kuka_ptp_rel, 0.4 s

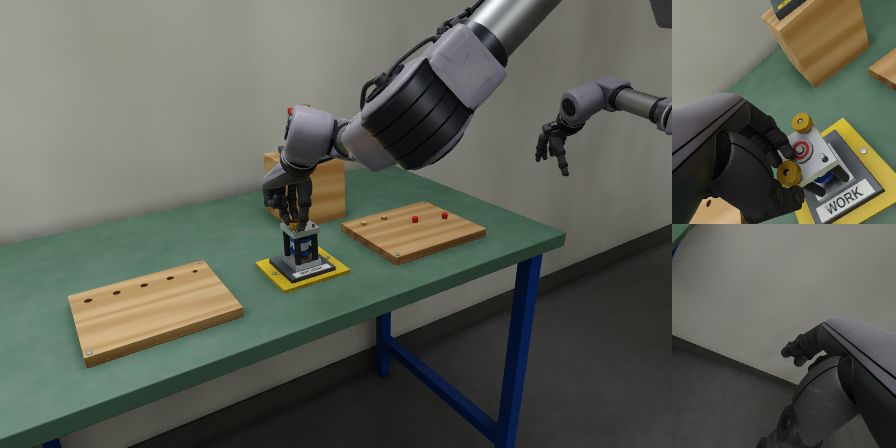R joints 20 0 75 163 55 -172, 612 -203 945, 4 -22 -98, 99 -12 7, 96, tips 15 -12 123, 26 105 124, 5 106 125, -16 106 122, -40 102 103. L joints -20 50 98 31 -42 30, 401 543 974, -1 -1 -100, -97 -24 1, 28, tips 15 -25 124, 22 -69 125, 5 -68 125, -11 -40 66, -27 -38 59. Torso joints 644. Base. Camera -517 721 1365, 88 -25 -40, -28 -96 -3

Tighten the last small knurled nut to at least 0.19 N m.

R: PTP_REL {A1 -0.01, A2 -0.07, A3 -0.02, A4 -0.06, A5 -0.02, A6 0.03}
L: PTP_REL {A1 12.45, A2 -16.53, A3 -3.35, A4 -29.42, A5 -30.54, A6 37.83}
L: GRIP(28.0)
